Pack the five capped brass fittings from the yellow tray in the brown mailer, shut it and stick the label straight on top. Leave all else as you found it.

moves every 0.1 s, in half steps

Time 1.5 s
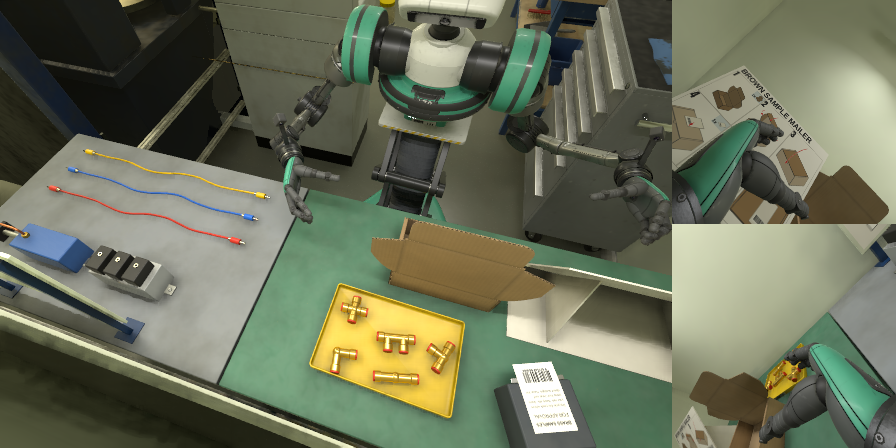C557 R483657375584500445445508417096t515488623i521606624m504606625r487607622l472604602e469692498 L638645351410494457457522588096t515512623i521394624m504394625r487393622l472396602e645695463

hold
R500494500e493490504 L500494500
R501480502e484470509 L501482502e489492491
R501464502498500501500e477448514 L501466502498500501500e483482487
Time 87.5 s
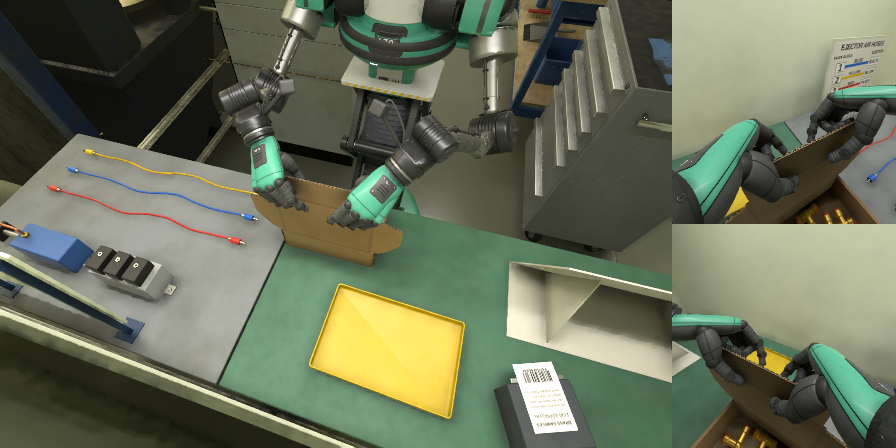C557 R477633355556581483486489402016t515524625i515567626m506544574r490541566l479539559e448645458 L493635349444581518546511588021t515479624i515430625m507456574r490459566l478461560e586644409

R505500517467516510500t500505500i500493500 L505500515467484510500t500501500i500504500
R505504522464514511500t500505500i501493500 L508502520464486511500i500504500
R507506523464512513500t500504499i501495499 L508506520464488511500i500504500
R506510521462510514500t501515496i502487495m500500498r500500498l500500499 L506508521463490509500i500504500
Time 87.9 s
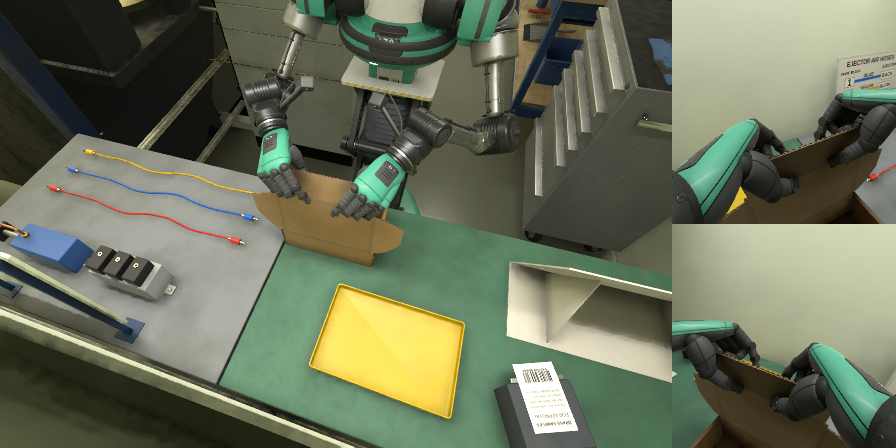C557 R478633359546578459479465409011t516525625i516559626m506544574r490541566l479540559e449655469 L494635351438578493535536587020t515481624i515434625m507456574r490459566l478461560e593652416

R505512517462510514500t502527490i504478489m500500497r500500497l500500497 L505510517461492510500i500504500
R504516511463510516500t503535485i505474485m500500497 L504512513461492510500i500504500
R502514506463508516500t502532486i503484490m500500497r500500497l500500498 L502514508463494509500i501504500
R498514499463506516500i502488493m500500497r500500497l500500498 L498514501462496507500i501505500
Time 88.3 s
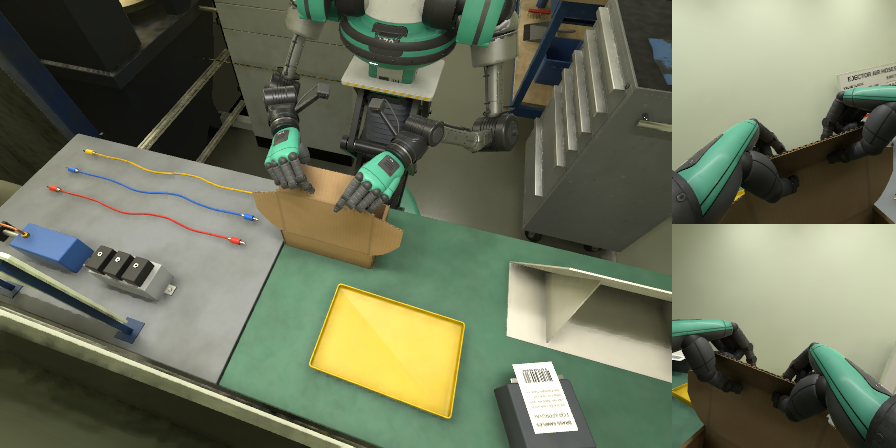C557 R479635361536570438480441422000t517532623i519543619m506544571r490542563l479540557e451662480 L495636353434569470528560575017t515480624i516439625m507456574r490459566l478460559e597659426

R495514489465506515500t502529488i503487493m500500497l501500498 L496516493465496509500i501505500
R492516480467506514500i503486492m500500497r500500497l500501498 L494518487467496508500t500490499i500507498r500500499l501501500
R490518474468504512500m500500497l500501498 L492518480469496509500t501478495i502517493m500500497r500500497l501500498
R489518470472504511500 L490518474471496509500t503468490i505526487l501500497
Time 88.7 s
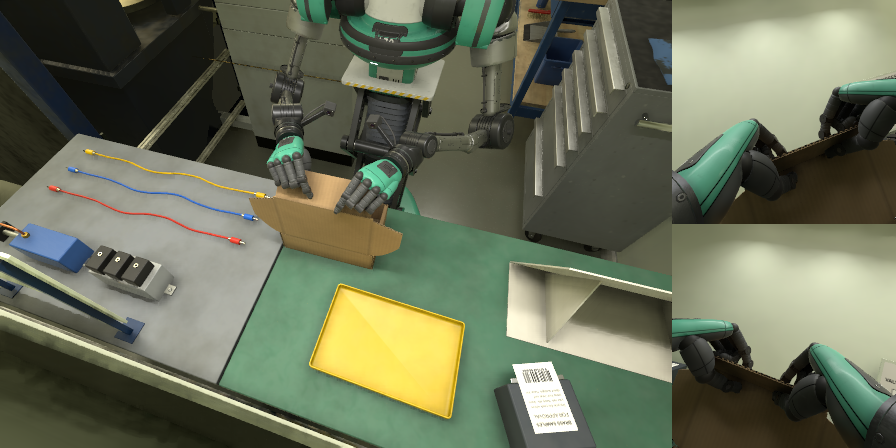C557 R478636359529556422485422439000t516533623i518544620m506544567r490542560l478542554e453665485 L494637351432557453524577559003t515471623i517449623m507456573r490459565l479460559e597663432

R488518468478504509500i503485491m500500497r499501497l500501498 L489516472478496509500t503472489i505523487m500500497r500500497
R490518467483504507500 L489516470483496507500t502477491i504519489m500500497r500500497l500500498
R488518468485504507500 L489516470485496507500i504521488m500500497l500500498
R490516474489504505500m500501498r500500498l500500499 L489516476487496504500t501477491i505524487m500500497r500500497l500500498
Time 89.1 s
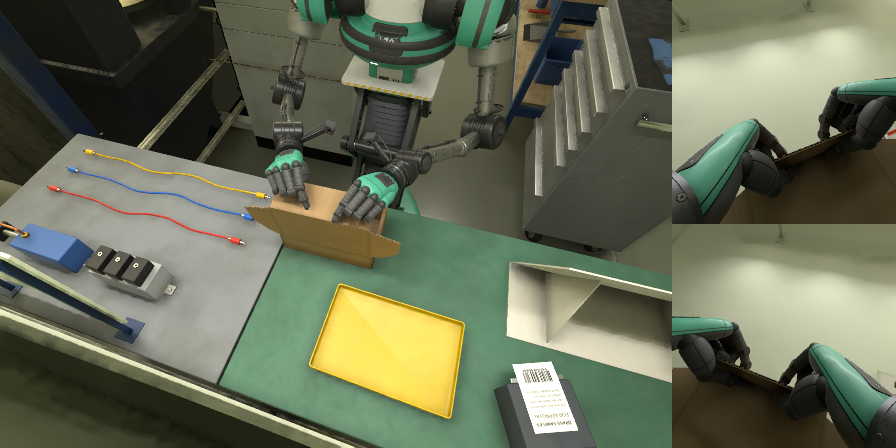C557 R476637353524546415488414451000t516534623i518545620m506544564r489543558l478542552e454665484 L493638346430546445520586547000t517465622i517451623m507456569r490458563l479459556e592665434

R493512483494502502500 Lt500476490i505526485m500500497r500500497l500500498
L496510493i506528484m500500497l500499498
Rt503526489i503484490 Lt500479492i505525487m500500497r500500497l500499498
L496510495t499482494i504522489m500500497l500499498
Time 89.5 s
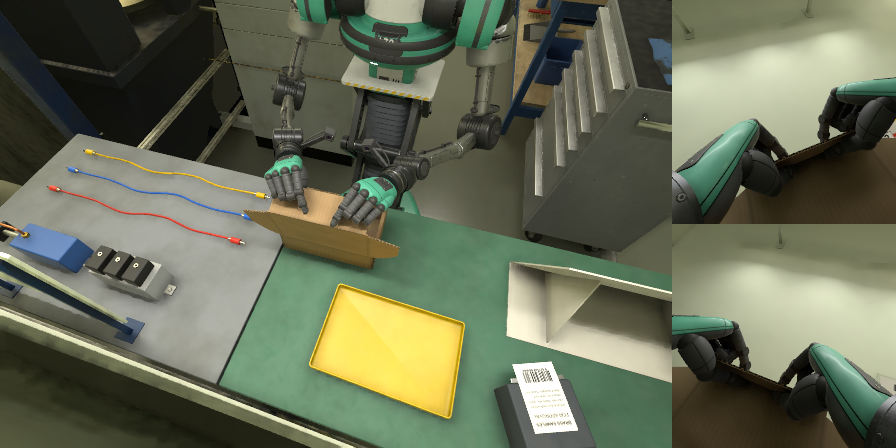C557 R476638351524543413489412453000t516534623i518545620m506545563r490543557l478542551e455665483 L492638344431544443519588544000t517464622i517451624m507456565r490457561l478459554e591666435

R497504503504500499500t501514496i501491496 L499508502504498501500t499491497i502511495m500500499r500500499l500500499
R500502519510498497500t500501500i500500501 L507506517512498498500t500500499i500500499m500500502r500500501l500501501
R500500534515498495500t500499500i499501500 L515504529515498495500t500501499i500499499
R499498538517498495500t499499499i498501499 L521502533517500495500t501501499i500499499
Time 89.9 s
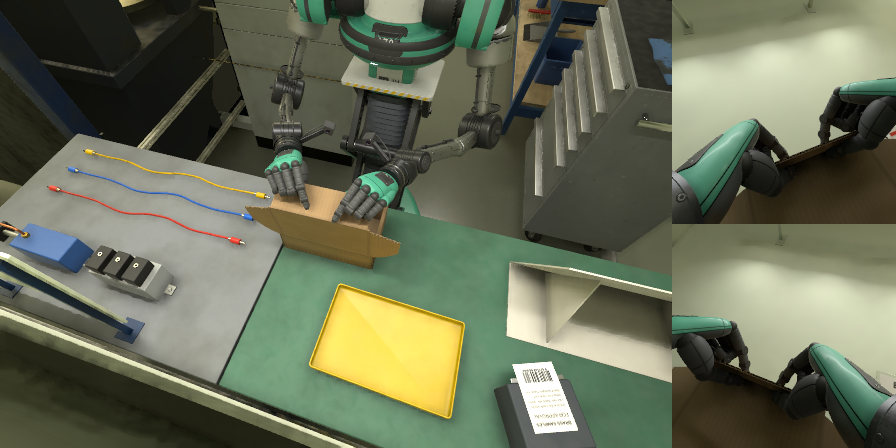C557 R476637355525547416488415449000t516533624i519547622m506545563r490543556l478542551e453665486 L494638348431547445519585549000t517465622i517448624m507456566r490457561l478459554e593666437

R492498536519496494500t499498499i499501499 L527500527520500496500t500502500i500500499
R482496529523494493500t500497499i500501499 L536498514524502495500t500503500i500499499e553480482
R467496523527492492500t499492501i498514503m500499504r500499504l501498502 L543500497527506492500t499510502i499487501m500500502r500502502l500500502
R453496517531492491500t499487501i497526504l500499503 L550500485533508490500t498518502i498477501m500499504r500503503l501502503
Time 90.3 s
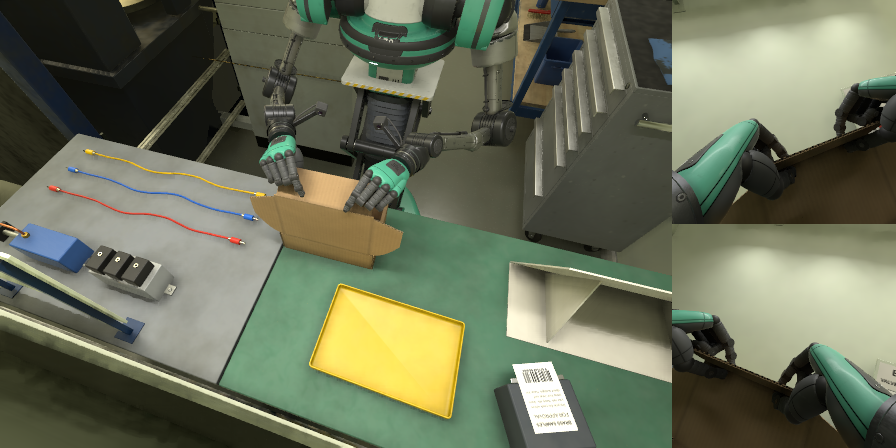C557 R473637362531558425486424436004t516529623i518552621m506545564r490543557l478542552e445662490 L500638352433557453523576560004t517470622i517445624m507456567r490457562l478459555e603663434

R447500510533490490500t499483502i497528504m500499508r500497504l500499504 L552500478534510489500t498525501i499476501r500503504
R445502506533490490500t500487501i499519502m500500505r500499505l500499502 L549500475534510488500t498517501i499482501m499499503r500501502l501501503
R453504504535490491500m500500506r500499505l501498504 L540504475534512488500t499506500m499501504r500500501
R466504500534490489500i500503500m500500504r500500504 L527506479534510489500t500498500
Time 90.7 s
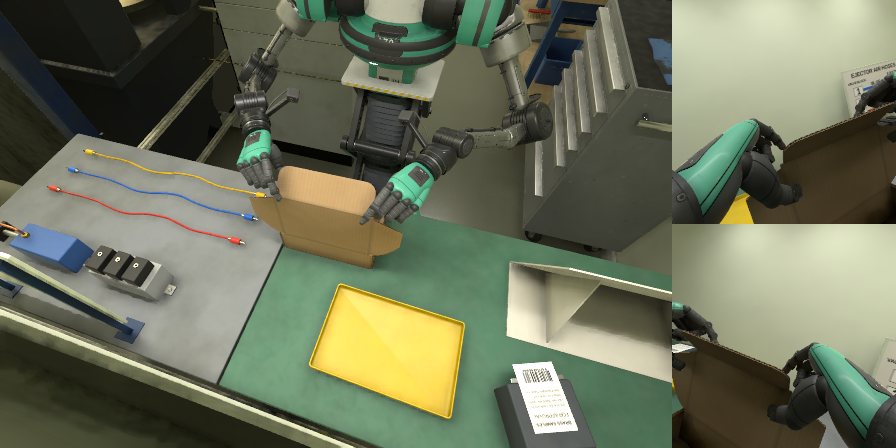C557 R463638364539571442487442420034t515513625i515580626m506544571r490540564l478540556e431651488 L510639349435571473533558574039t515492624i515419625m506456572r490460566l479461558e616650423

R477506494534490489500l501499503 L516508483535510491500l500500501
R483510491534490489500i500501500r500500501 L509508483535510491500m500500501
R484512490534490489500l500500501 L509510483534510489500
R484512488534490488500 L507512483534510489500
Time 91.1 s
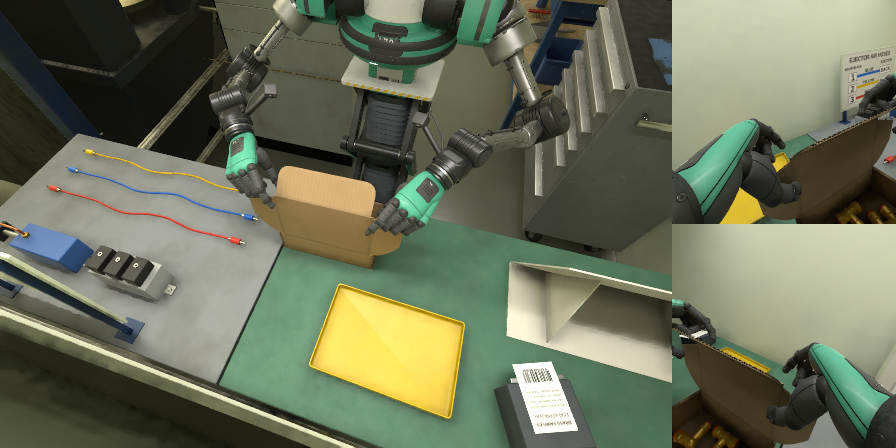C557 R459640364548580464489464407036t515512624i515581626m506544574r490540566l479539559e427644481 L513641346439579496542536583036t515489624i515418626m506456574r490460566l479461559e616642416

R484512488532490488500 L507514481534510489500
R484514488533490490500 L505514482535510491500
R484516488534490489500 L505514482534510489500
R483514486534492489500 L507516481533510490500
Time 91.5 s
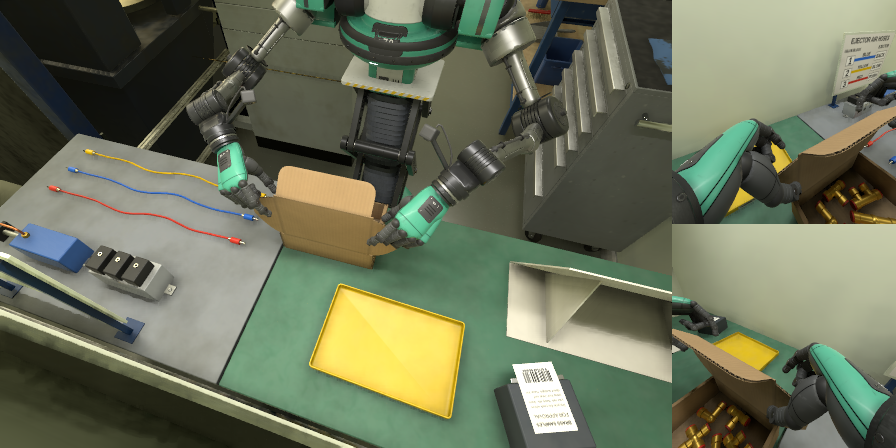C557 R456643362557581487494488401036t515512624i515582626m506544574r490540566l478539559e428638471 L514645343445581520549512586036t515489624i515418626m506456574r490460566l479461559e611638410

R489512491527494492500 L505510484525508492500
R494506495513496496500 L502506493513504496500
hold
hold
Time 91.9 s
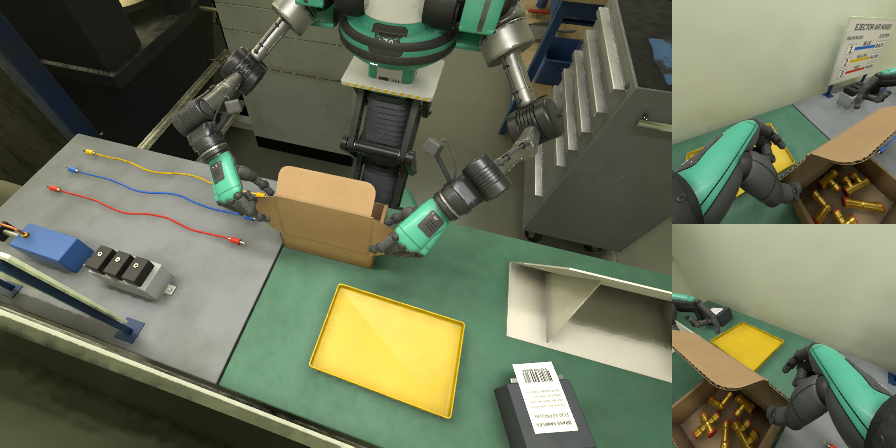C557 R455645361560580499497500400036t515512624i515582626m506544574r490540566l478539559e430635466 L515646341449580532553500585036t515489624i515418626m506456574r490460566l479461559e606635407

R501498502
hold
R500504500t500503500i500497500 L500504500t500497501i500503500
R501522502t500505500i500495500 L498522501t500495501i500505500
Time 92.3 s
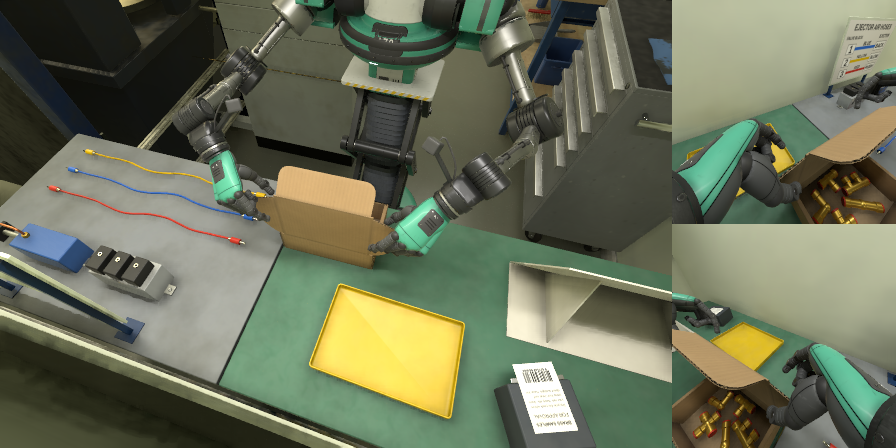C557 R455645361560580498497500400035t515512624i515581626m506544574r490540566l478539559e430635466 L515646341449580531553500585036t515488624i515419626m506456574r490460566l479461559e607636407

R503540503500502500500 L496542501t500495500i500505500
R503548503500504500500t500504500i500495500 L494550502500496500500t500496500i500505500
R502542501500510500500t500504500i500495500 L496544501500490500500t500496500i500505500
R499526498500522500500t500504500i500495500 L498526499500478500500t500496500i500506500
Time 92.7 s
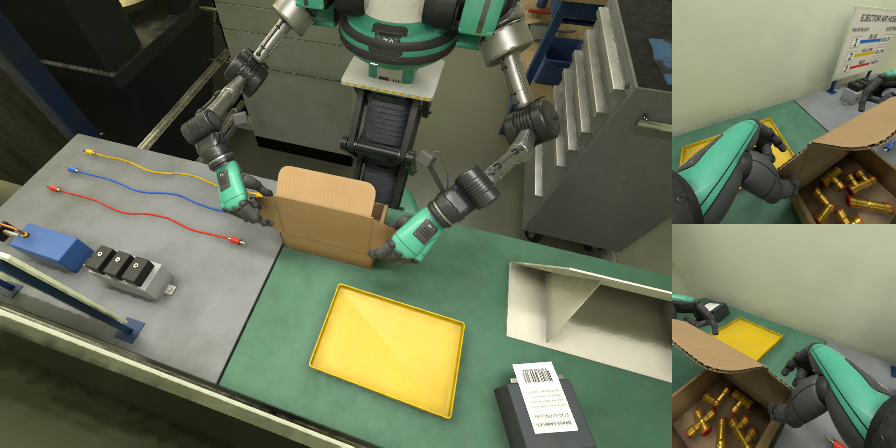C557 R455654361560580497494500400026t515518625i515574626m506544574r490540566l478539559e431639469 L514655341448580530550500587027t515482625i515425626m506456574r490460566l479461559e607639409

R498510499500534500500t500504500i500495500 L501510496500466500500t500496500i500506500
R499502502498542501500t500504500i500495500 L502502499500458500500t500495500i500506500
R500500506498544501500t500504500i500494500 L504500505500458500500t500495500i500506500
R502500512500542500500t500505500i500494500 L505500511500458500500t500500499i500506500
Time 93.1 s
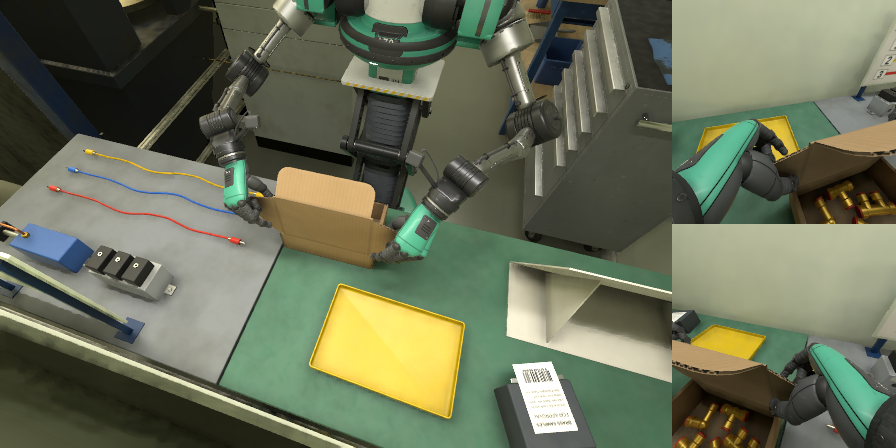C557 R455655361557580480468500405019t515522625i515568626m506544574r490540566l478539559e429642475 L514657341442580516526500597019t515478625i515432626m506456574r490460566l479461559e610641412

R503500516500542500500t500505500i500494500 L507500515500458500500t500501500i500506500
R506500519500542500500t500505500i500494500e497514526 L503500518500456500500i500506500
R510500518500542500500t499502500i500494500 L502500520500456500500i500507500
R513500517500544500500t500500499i501494500 L498500521500458500500t500497500e486518508
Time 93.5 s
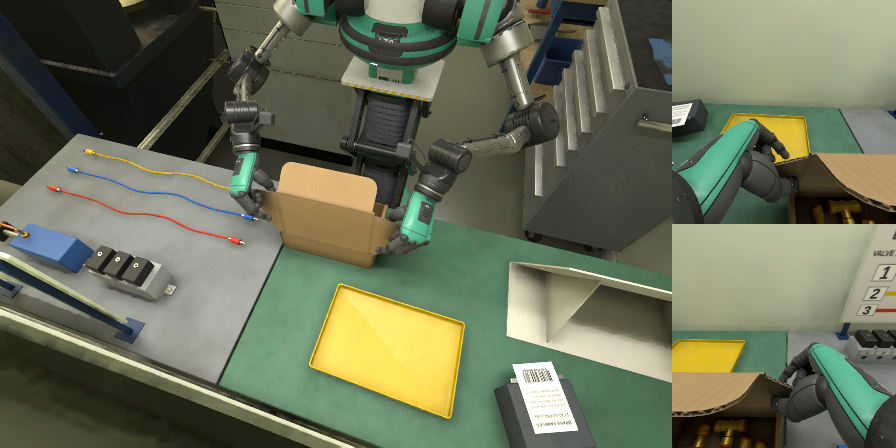C557 R455655364549580465442500419011t515526625i516561626m506544574r490541566l478539559e429645481 L516657343440580497496500600018t514480625i515439626m506456574r490459565l479461559e611645416

R515500516500544500500t501506499i501495499 L494500523499458498500t501489498i501508497m500500499l500500499
R515500514502544499500t502517496i502487495m500500498r500500498l501500498 L494500523501456498500t502478494i503517492m500500497r500500497l500500498
R515500514502542501500t503527491i504478489m500500497r500500497l501500497 L492498521502456499500t503467489i505525486l501500497
R516500512501542502500t504530487i505476486m500500497r500500497 L493496517499458498500t503469489i504521488m500500497r500500497l501499497
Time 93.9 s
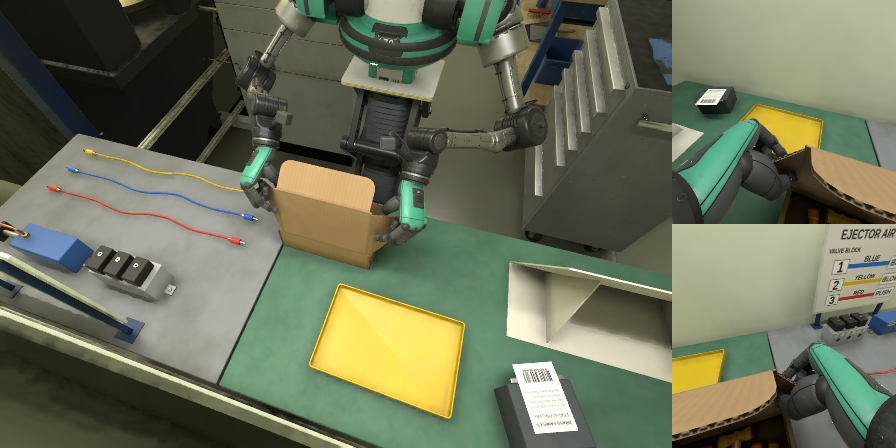C557 R457655366537580452420500440000t515535623i517549622m506544572r490541564l479539558e434650480 L515657347442579480467499594000t516470623i519457619m506456572r489458564l478461557e606649417

R515498508501542502500m500500497r500500497l501501497 L495496512499458498500t503472489i503513493m500500497r500500497
R516498505500542500500t503526488i504480488m500500497r500500497 L493496512499458498500i503514492m500500497l501499498
R516498505500538500500i504479488m500500497l501501498 L491496513499460498500t503473489i503517491m500500497r500500497l500500498
R512498505500524500500t504524489m500500497r500500497l500500498 L493498511499474498500t504472489i504519489m500500497l500500498
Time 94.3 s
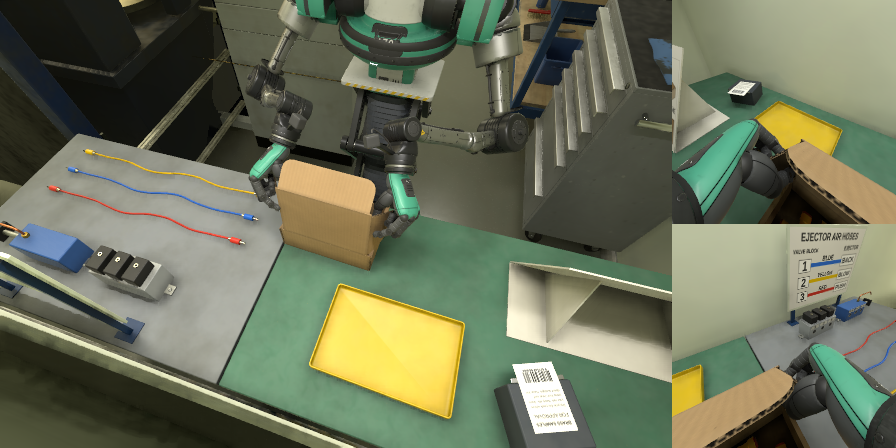C557 R459655367522579443406500465000t515538622i518549622m506544569r490542562l479540555e440653475 L514657348451579464442500581000t515467623i518455620m506456568r490458561l479460555e596653417

R509498501m500500497l500500498 Li505521488m500500497r500499497l500500498
R506498500501502502500 Lt503475490i504519489m500500497l500499498
Rt504522490i504479488m500500497r500501497l500501498 L497498503t503478491i504517491m501500497r500499497l500499498
Rt504521491i504480489 Lt503480493i503514493
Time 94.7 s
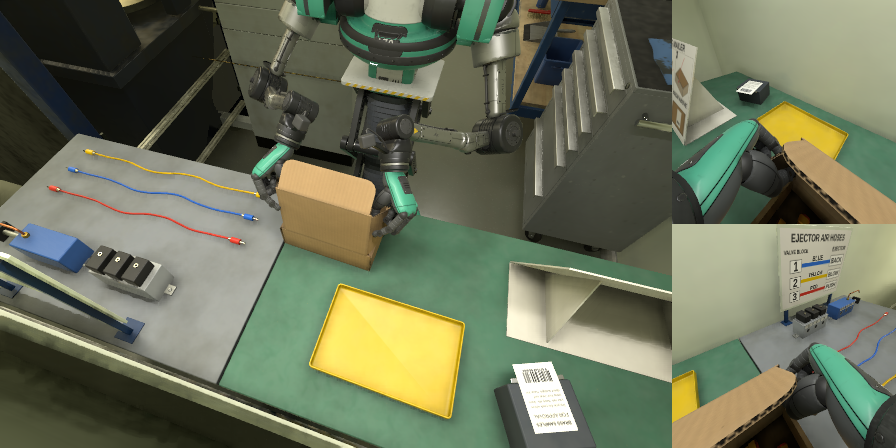C557 R459655368518579442405500469000t515538622i518550622m506545566r490542560l479540553e442654474 L514657348452579462438500578000t515467623i518455621m506456565r490457559l478459552e594653417

Rm500500497 Lt502483494i502512494m500499498r500500498l500499499
Rt504520492m500500497r500501498l500501499 Lt502485495i502510495r500500498l500499499
Rt503513495i503487494m500500498r500500499 L496498501502504499500t501491497i501506497r500500499
R502496506502498499500t501503499i501497499m500500501r500499500l500500501 L501498496502516499500t500498499i500502499m500501501r500500501l500501500e519490494
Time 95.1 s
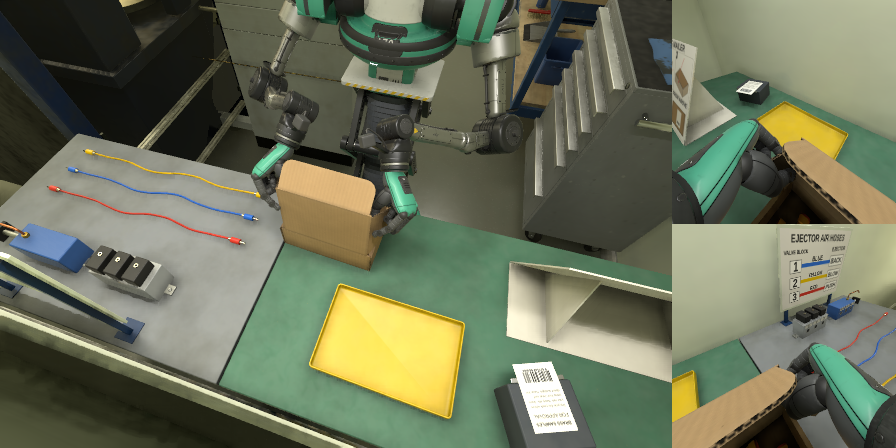C557 R459655368518579442405500469000t515537622i517550623m506546564r490544558l478542551e442654474 L514657348452579462438500579000t515468624i518455622m506455563r490457557l478458551e594653417

R496494514502494499500t500499500i500501500r500499501l500499501 L506496492502526499500t500501500i500499500r500500501
R487492521500488500500t500499500i500501500r500500501e474492525 L516494491500532500500t500501500i500499500
R481490527500482500500t500499500i500502500e463488536 L527492494500534500500t500500499i499497500
R470490532501472502500t500500499i499503500 L541488498500538500500t500499499i499497500
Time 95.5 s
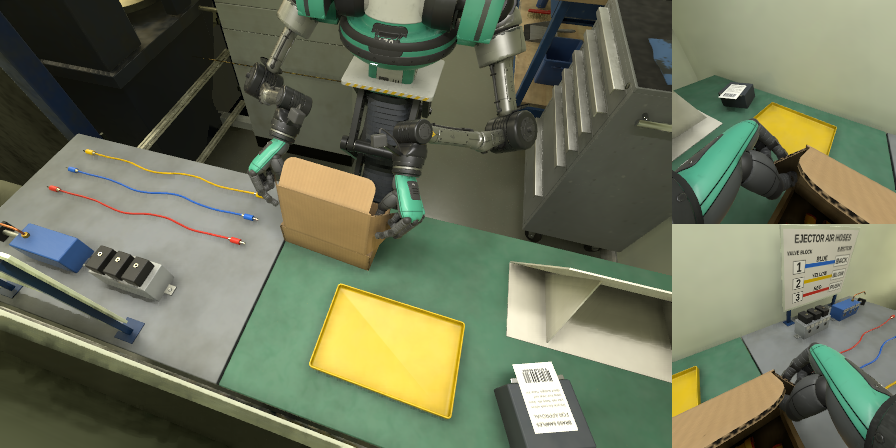C557 R457654371523579444407500462002t515531624i517551623m506545566r490543559l478541552e437653479 L516656347446580473455500589004t515474624i518454622m506456564r490456558l478459551e603650417

R465490536502464501500t500497499i499510501m500500502r500499501l501500501 L548486500500540500500t500502499i498488502m500500502r500501501l501500501
R462488533502460499500t499490500i498517502m500498504r500499502l501499504 L548488500500540500500t500507500i498480503m500499504r500500502l501501503
R464488526500458500500t500481500i499522502m500500504r500497504l500499503 L543488495500540500500t500513500i498475503m500499505r500503504
R462490514500458500500t500485501i499518502m500498505r500498504 L535488485500542500500t500512501i499479502m500499504r500501504l501501506
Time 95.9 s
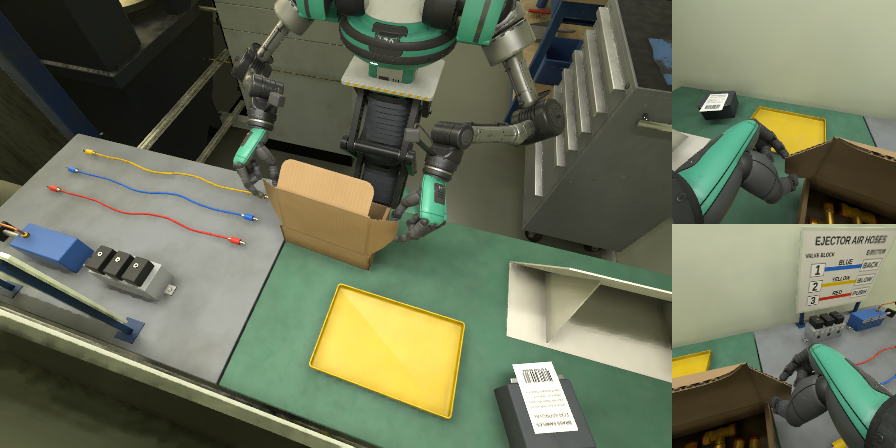C557 R451652378536580452421500439020t515521624i516568625m507544569r490542561l479540555e428648491 L525653348441580489482500598021t515480624i516435625m506455568r490457560l478460554e618645420

R461488502500460500500t500493501m500499504r500498503l500500502 L530490474500542500500t500506501i499487501m500502505r500500502
R461490489499460498500m500499504r500500502 L521490466500540500500m500501504r500500502
R464490479499460498500r500500502 L513490460500538500500t500499500i500497500m500501504r500500502l500500502
R470492469500460500500i500501500l500500502 L499492456501540502500
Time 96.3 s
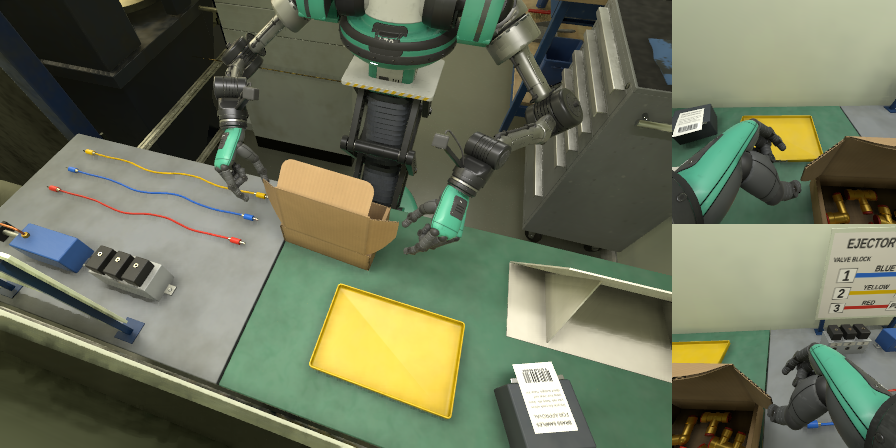C557 R444650377549580464441500419032t514514624i515578626m506543574r490540565l478540557e422642493 L530651342441580506510500599033t515486625i515422625m506456573r490458564l479461558e623639418

R479494460500460500500 L489496457501540502500r500501501
R491498457500462500500 L478498461500540500500r500501501
R502498458500462500500l501500501 L470498469500540500500
R517500461500460500500 L459498483498540501500r500501501
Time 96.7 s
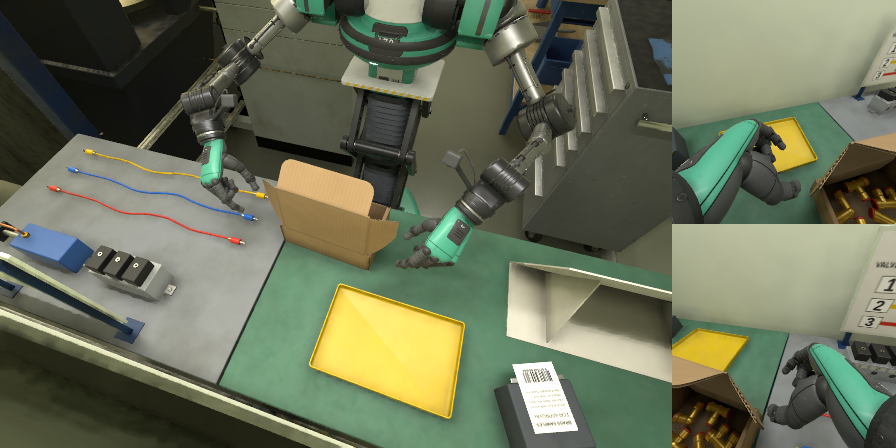C557 R442650369556580480465500406032t514514625i515579626m506543574r490540566l478540559e423639483 L526651335444580523538499593032t515486624i515421625m506456574r490459565l478461559e613636410

R528496468498462501500 L458496498498538501500
R537496491498468501500 L467498521498530501500
R541496511498478501500 L478496536500522500500
R544498522 L483496547498512501500
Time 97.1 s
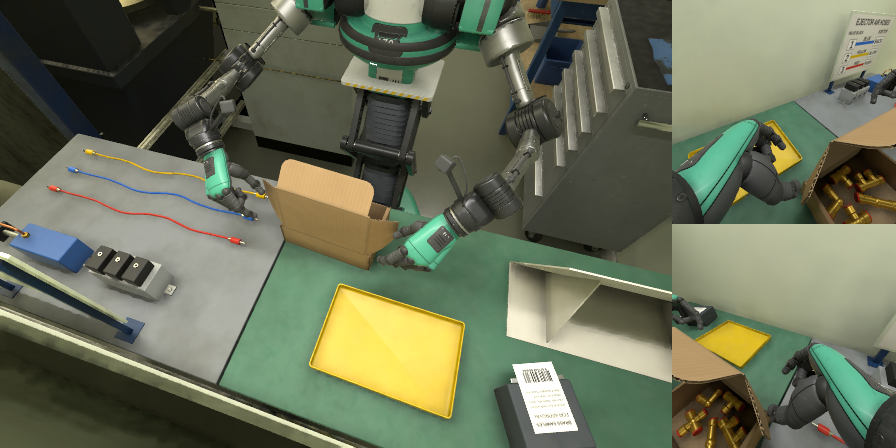C557 R449649366560580492488500401032t514514625i515579626m506543574r490540566l479540559e426638475 L519651338451580535557500582032t515486624i515421625m506456574r490460566l479461559e606636407

R549496523498496501500 L480494550
R551496518496498501500t501500500 L475496547496500501500
R552496511494500502500 L471498542494500502500
R550502514490500503500t504500500 L474504544489500505500
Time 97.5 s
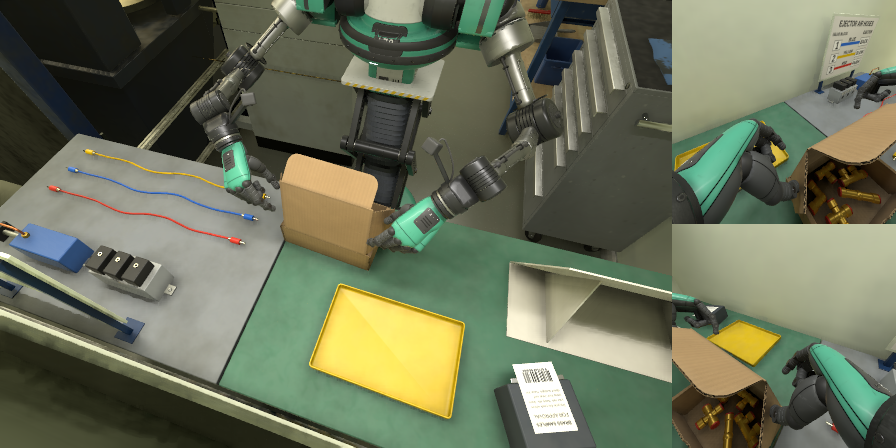C557 R458649370559580491489497401032t511514624i515579626m506543574r490540566l479540559e426640478 L514650347451581533559503581033t513486624i515421625m506456574r490460566l479461559e608638409

R548510521483500505500t506500500 L480510546483500507500t503500500
R541518531478500509500t507499500 L494518550478500511500e545520537
R533524540472502511500t507499501 L506522548472500513500t504499500
R524530543468502512500t507499501 L514530546471498513500
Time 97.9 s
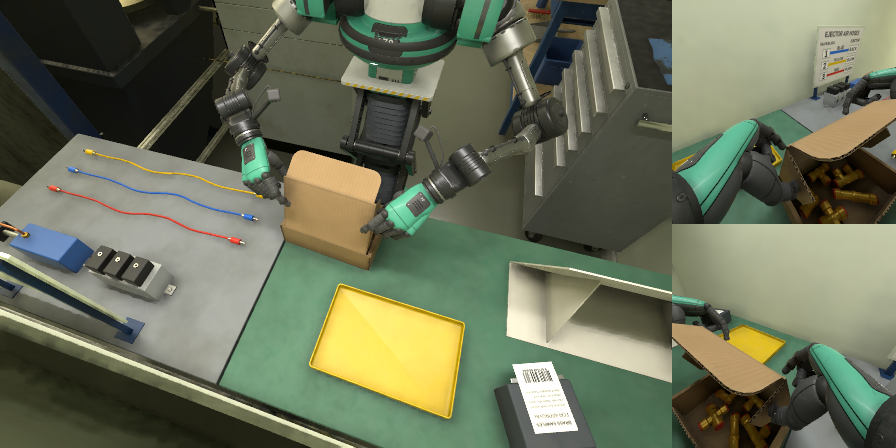C557 R465652375554582480490482402032t514514624i515579626m506543574r490540566l479540559e426645487 L512653356446581521559518579032t513486624i515421625m506456574r490460566l479461559e616642416

R517534543468500512500 L517534543469498514500t504500501
R512538540468500512500 L520540538468500512500
R509542537466500512500t502501500 L521544533466500512500i500502500
R506548532466500512500t501501500 L519550528466500512500
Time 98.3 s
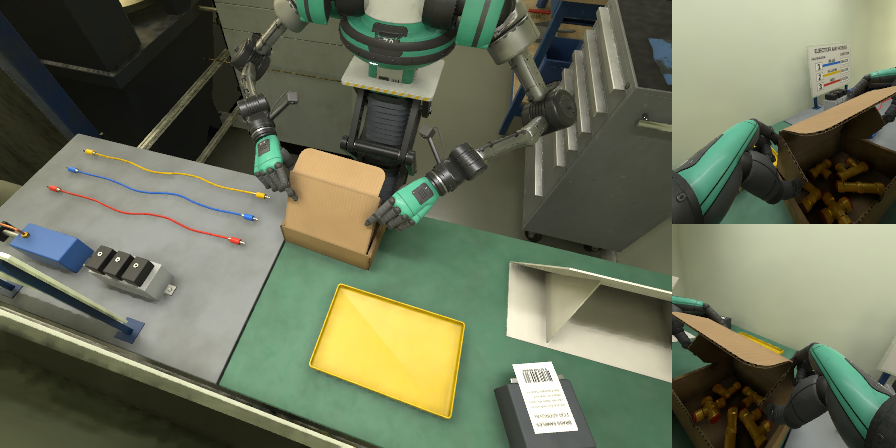C557 R468659382547579461493459409033t518513625i515579626m506543574r490540566l479540559e426649504 L516660363439579502556541572033t516485625i515418625m506456574r490460566l479461559e627645428

R504544526470500511500t500501500 L515546523470500511500i500501500
R502528514481500508500t499501500 L510530512483500507500t500496499i500505500m500500499
L505516503t500491498i501510499m500500497r500499498l500500498
Rt499502499 L501508498t500486498i501516499r500500497l501500497
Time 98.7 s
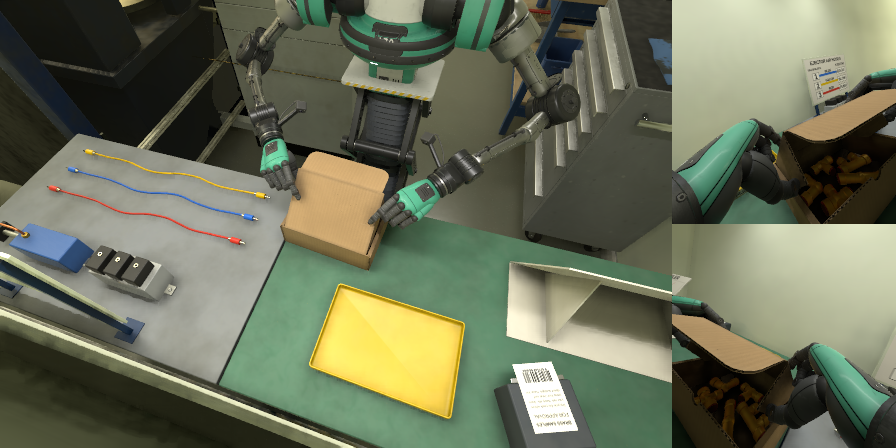C557 R468665386543575450495446416034t517513625i515580626m506543574r490540566l479540559e428650511 L517665366434575491553554565031t515483624i515418625m506456573r490460565l478461559e631646434

Rt499502499 Lt501488498i501516498m500500497r500500497
Rt499503499 Lt501493499i500512499m500500497r500500497l501499497
Lt502500500i500505499m500500497r500500497
Rt500503500 Lt502502501i500504500m500500497r500500497l500500498
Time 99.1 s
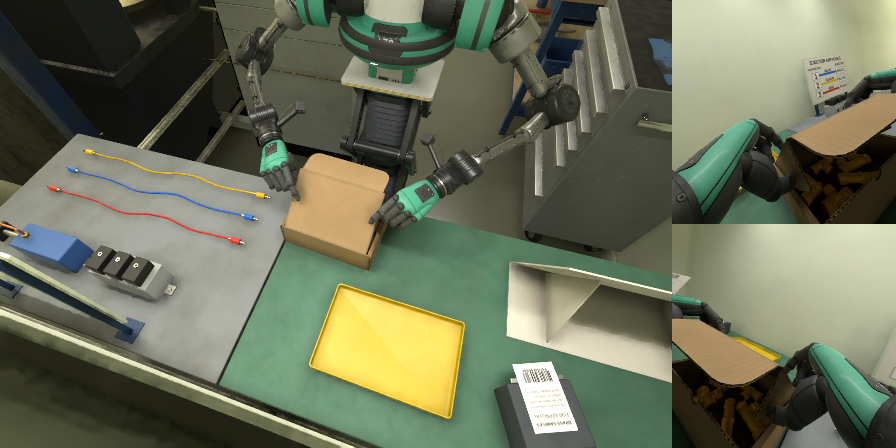C557 R468665385543575450495447416033t515513624i515579626m506543574r490540566l479540559e428650511 L517666365434575492553554565020t514474623i516423625m506456569r490460561l479460555e631646434

R500496500t500501501i500502500 Lt502503501i500503500m500500497l500500498
R483484507506508494500t501494501i500508500 Lt501505501i499502500m500500499l500500499
R465468515516516485500t501488501i500512500 Lt501509501i499498500m500500504r500500502l500500502
R470448526522518489500t502487500 Lt501512501i499495500m500500506l500501504
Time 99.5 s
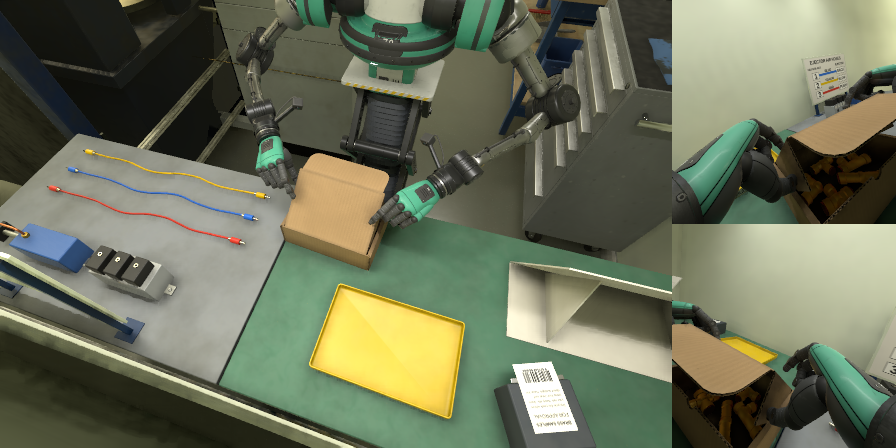C557 R465662387544576451489451413042t515508625i515587626m506543574r490540566l479540559e428650513 L517666365434575492553554566025t514479624i515422625m506456568r490460560l479460554e631646434

R489434533523514499500t501493499 Lt502511500i500495500m500500506r500499505l500501503
R512424534522510510500t500499499 Lt502509500i500496500
R530420531521506514500 Lt502507500r500500502l500500502
R555436510520506519500 Lr500500502
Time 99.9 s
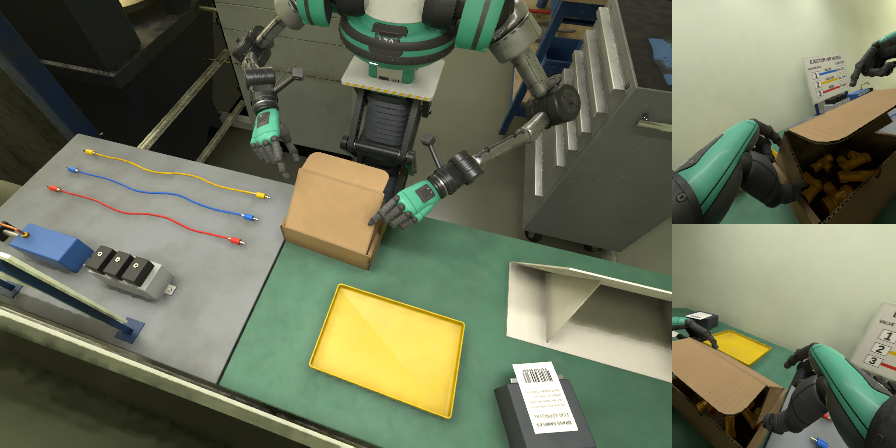C557 R466648394537584460483464408051t515502624i515592626m506543574r490540566l479540559e425648510 L518666365434575492553553566040t515491624i515415625m506456574r490459565l478461557e631646434

R579458486521506521500 Li500501500
R594478467521508521500 Li501500500r500500501l501500501
R598490458519508521500 Lt501491500i501507500m500500499r500500499l501500500
R586504461516506518500 Lt501482499i501516499m500500497r500500497l501499498
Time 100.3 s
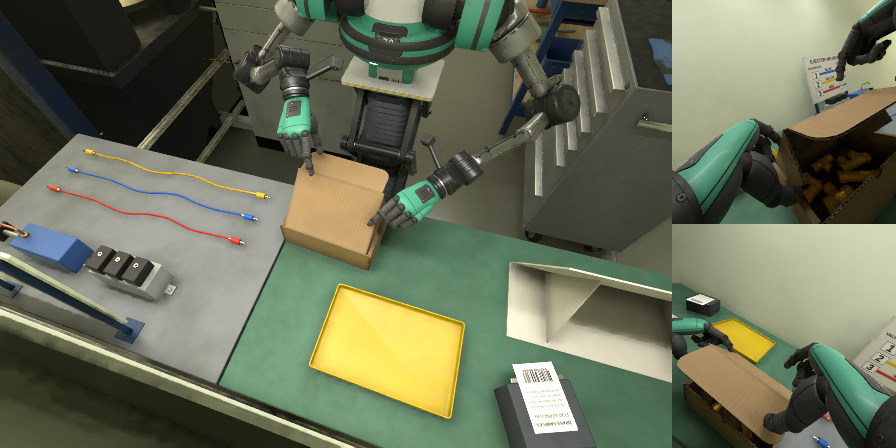C557 R482643389522593471482475405051t515502624i515592626m506543574r490540566l479540559e431650484 L517666365434575492553553566042t515492624i516415625m506456574r490459566l479461559e631646434

R570514468512504517500 Lt501473497i501525497l501500497
R558524472510504514500 Lt501481497i501522497m500500497r500500497
R553526473510504514500 L500500500t501489499i501514499m500500497r500500497l500500498
R536520483 L510492493506498500500t501494499i501509499m500500497r500500497l500500498
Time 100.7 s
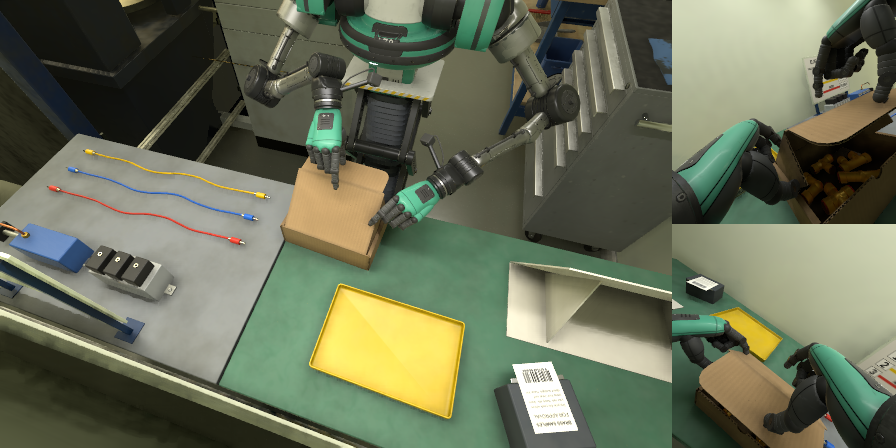C557 R495647383511597478481481404051t515502624i515592626m506543574r490540566l479540559e441650469 L517666365434575492553554566033t514485625i515418625m506456570r490459562l479461556e631646434

R517510493501500504500 L519480482515496500500t501497500i501505500m500500497r500500497l500500498
L525470473518494499500t501499500i500503500m500500497r500500497l500499498
R500500500 L526468475518494499500t500503500m500500503r500500503l500500502
R500500500500500500500t500500501 L519478482512494498500t500507500i499494500m500500506l500501503
